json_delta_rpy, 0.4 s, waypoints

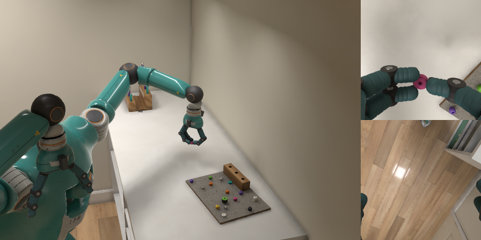R 278 -284 1166, -1 0 -100, 47 88 0, 126, tips 0 -75 146, 12 74 147, -12 74 147. L 382 528 911, -4 6 -100, 96 -27 -6, 7, tips 0 14 129, 12 -10 130, -12 -10 131. Base. Camera 804 -992 1772, -27 86 -43, 95 30 0

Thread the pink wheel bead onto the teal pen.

{"right": {"position": {"x": -0.1, "y": 0.0, "z": 0.0}}, "left": {"position": {"x": 0.2, "y": -0.2, "z": 0.1}, "grip": 0.00, "thumb": {"thumb_x": 0.0, "thumb_y": -3.0, "thumb_z": -2.0}, "index": {"index_x": 0.0, "index_y": 2.1, "index_z": -1.5}, "middle": {"middle_x": 0.0, "middle_y": 2.0, "middle_z": -0.8}}, "base": {"forward": -9.7, "left": 11.6, "turn_left": 0.0}}
